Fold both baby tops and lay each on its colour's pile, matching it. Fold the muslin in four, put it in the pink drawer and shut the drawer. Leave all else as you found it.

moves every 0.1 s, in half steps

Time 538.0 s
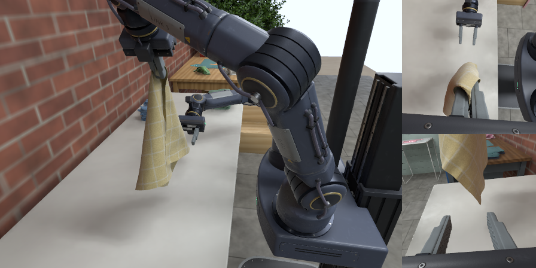C527 R481619464481531407402500520050e563602552 L473542413511585552598500480002e527523343

hold
hold
hold
hold
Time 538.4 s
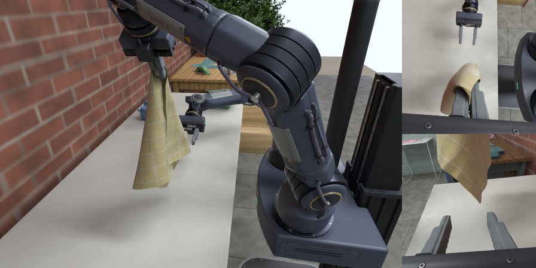C527 R481619464481531407402500520050e563602552 L473542413511585552598500480002e527523343

hold
hold
hold
hold
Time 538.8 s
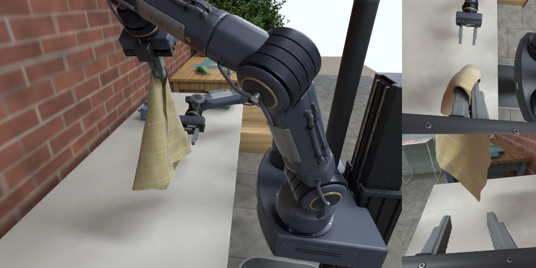C527 R481619464481531407402500520050e563602552 L473542413511585552598500480002e527523343

hold
hold
hold
hold
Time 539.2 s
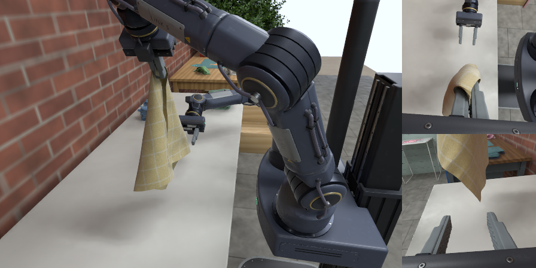C527 R481619464481531407402500520050e563602552 L473542413511585552598500480002e527523343

hold
hold
hold
hold
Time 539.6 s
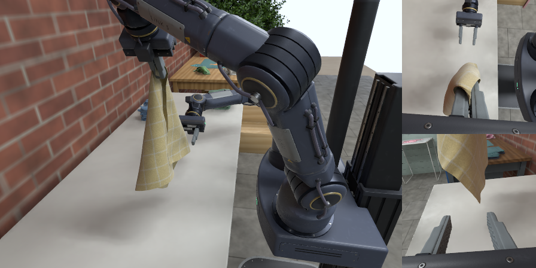C527 R481619464481531407402500520050e563602552 L473542413511585552598500480002e527523343

hold
hold
hold
hold
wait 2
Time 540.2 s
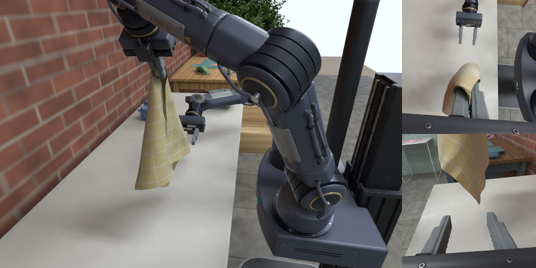C527 R481619464481531407402500520050e563602552 L473542413511585552598500480002e527523343

hold
hold
hold
hold
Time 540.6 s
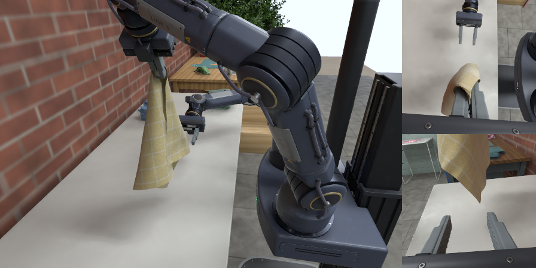C527 R481619464481531407402500520050e563602552 L473542413511585552598500480002e527523343

hold
hold
hold
hold
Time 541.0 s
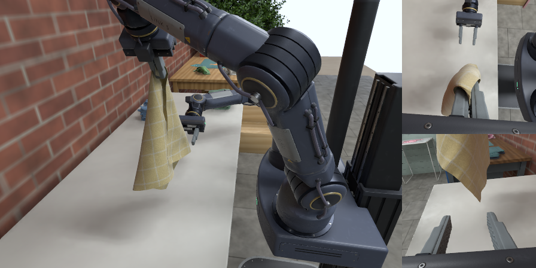C527 R481619464481531407402500520050e563602552 L473542413511585552598500480002e527523343

hold
hold
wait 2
B496500500
B484500500
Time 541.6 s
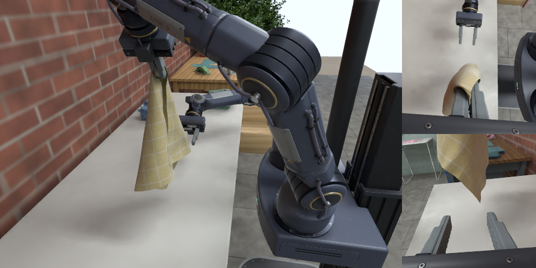C527 R482620464481531407402500520050e564602552 L474542413511585552598500480002e528523342

B468500500
B454500500
B446500500
B443500501
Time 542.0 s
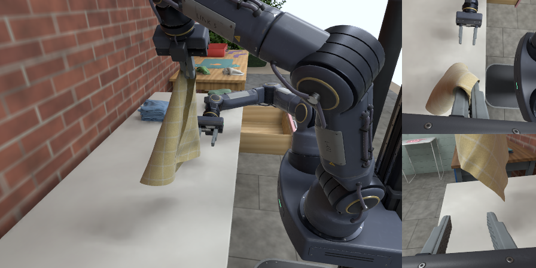C527 R503619460481531407402500520050e581602549 L495542409510585552598500480002e546523339

B445500501
L496502499500500500500 B451500500
B463500500
B477500500
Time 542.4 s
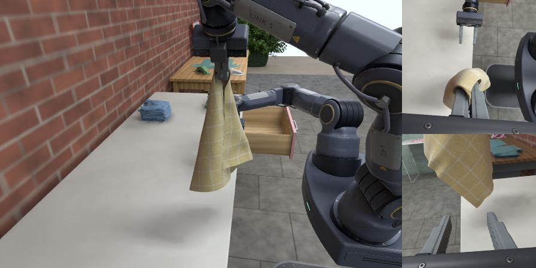C527 R521619456481531407402500520050e601602545 L513542405510585552598500480002e565523335

hold
hold
hold
hold
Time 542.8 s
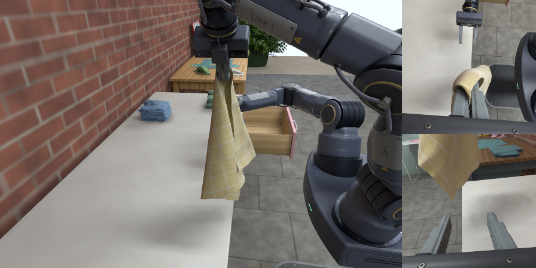C527 R521620456481531407402500520050e603602545 L513543405511585552598500480002e567523335

hold
hold
hold
hold
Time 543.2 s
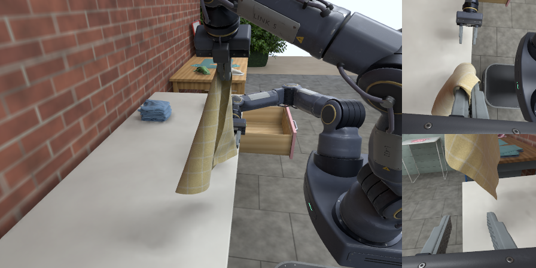C527 R521619456481531407402500520050e603602545 L513542405510585552598500480002e568523335

hold
hold
hold
hold
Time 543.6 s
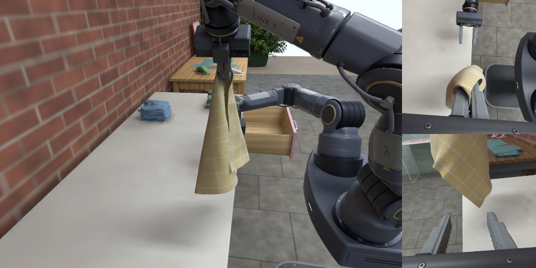C527 R521619456481531407402500520050e603602545 L513542405510585552598500480002e568523335

hold
hold
hold
hold
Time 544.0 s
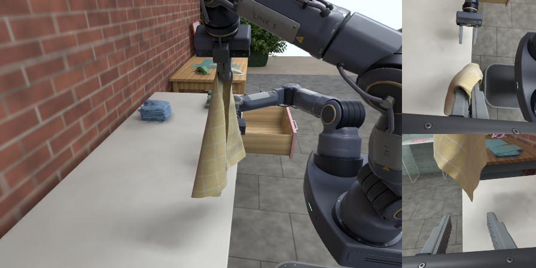C527 R521619456481531407402500520050e603602545 L513542405510585552598500480002e568523335

hold
hold
hold
hold
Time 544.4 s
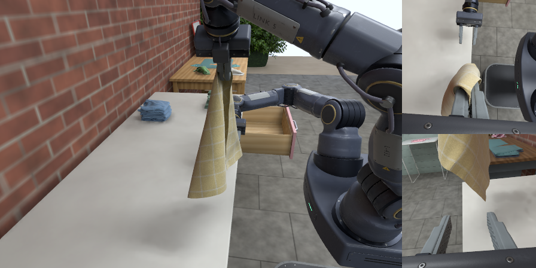C527 R521619456481531407402500520050e603602545 L513542405510585552598500480002e568523335

hold
hold
hold
hold
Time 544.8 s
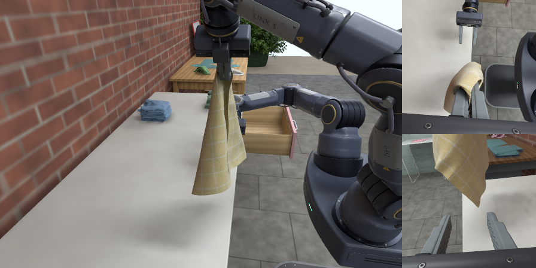C527 R521619456481531407402500520050e603602545 L513542405510585552598500480002e568523335

hold
hold
hold
hold
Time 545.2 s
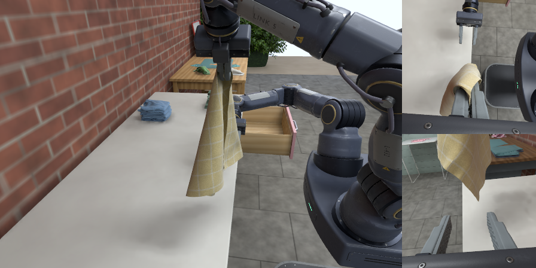C527 R521619456481531407402500520050e603602545 L513542405510585552598500480002e568523335

hold
hold
hold
hold
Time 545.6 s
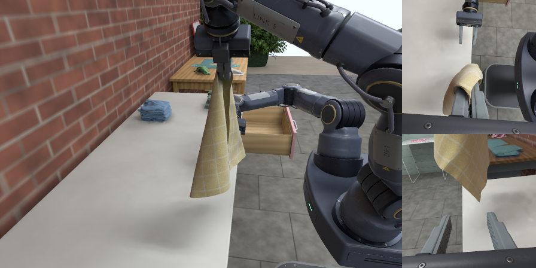C527 R521619456481531407402500520050e603602545 L513542405510585552598500480002e568523335

hold
hold
hold
hold
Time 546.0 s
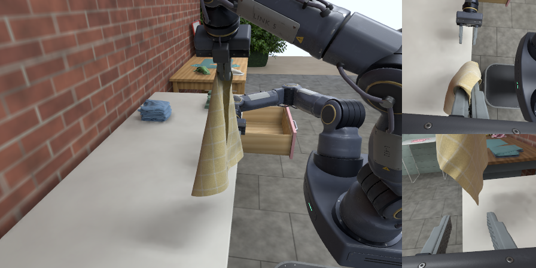C527 R521619456481531407402500520050e603602545 L513542405510585552598500480002e568523335

hold
hold
hold
hold
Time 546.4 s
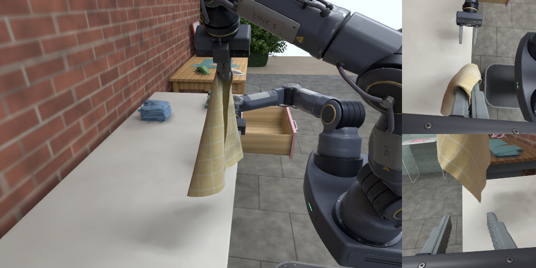C527 R521619456481531407402500520050e603602545 L513542405510585552598500480002e568523335

hold
hold
hold
hold
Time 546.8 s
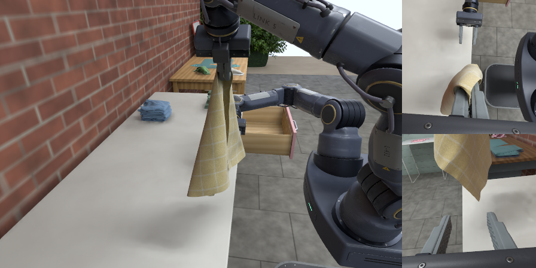C527 R521619456481531407402500520050e603602545 L513542405510585552598500480002e568523335

R502498498500502500500 L500498500500492500500
R502496498500504500500 L496498501500484500500
R504496499500508500500 L494498501500478500500
R504496497500510500500 L494498501498472500500
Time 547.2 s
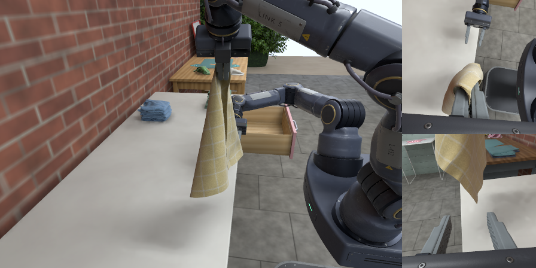C527 R521619456479531407403500523050e604601545 L512542406505585553600500490002e570522335

R502496498500510500500 L492498502498468500500
R504494497500510500500 L493498504498466500500
R504494497500510502500 L491498504500468500500
R503494495500510502500 L493498504500468500500
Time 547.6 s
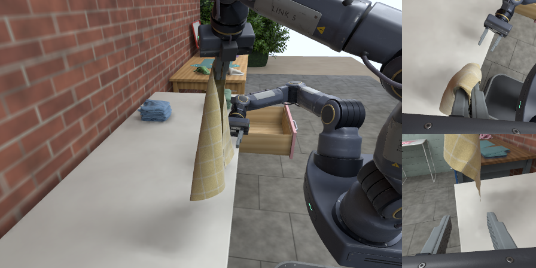C527 R522618455472531409405500530050e607599546 L510542407493586551599500514002e575520335

R501494496500510500500 L492498502498468500500
R501494496500510500500 L492498502498468500500
R501494496500510500500 L491498504498468500500
R502494498500510500500 L490498502498468500500
